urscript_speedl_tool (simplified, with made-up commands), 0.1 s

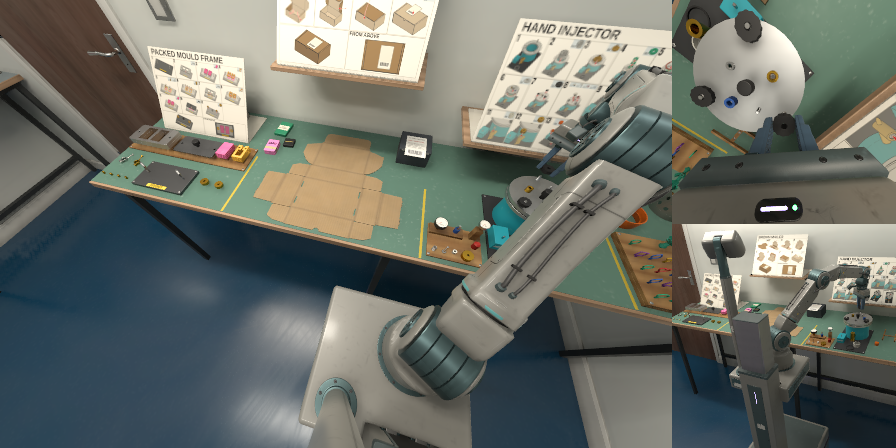R 622 468 486, -1 100 0, -54 0 84, 30. Base. Camera 635, 0 85 53, 100 0 0

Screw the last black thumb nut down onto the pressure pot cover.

speedl(in_tool([-0.001, 0.010, 0.005, 0.00, 0.00, 0.00]), a=5)
rq_move(203)
set_base([0.000, 0.000, 0.00])
